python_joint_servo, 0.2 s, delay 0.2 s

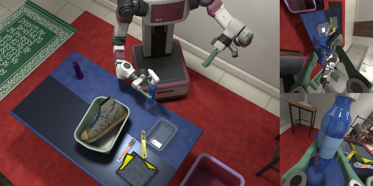R joints -7 14 98 -99 42 -76, 451 -138 151, 75 61 -23, 64 -76 7, 40. L joints 49 41 107 -101 101 -87, 457 126 390, 37 -61 -70, 54 -47 69, 56. Torso joints 460. Camera 1237 -304 1570, -49 6 -87, 16 99 -2
right.servo_j([-0.128, 0.238, 1.719, -1.720, 0.728, -1.330])
right.gripper.move(0.040)
left.servo_j([0.849, 0.709, 1.871, -1.763, 1.763, -1.525])
left.gripper.move(0.056)
torso.move(0.460)

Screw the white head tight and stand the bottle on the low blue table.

right.servo_j([-0.181, 0.173, 1.547, -1.493, 0.688, -1.623])
right.gripper.move(0.033)
left.servo_j([0.849, 0.709, 1.872, -1.764, 1.763, -1.524])
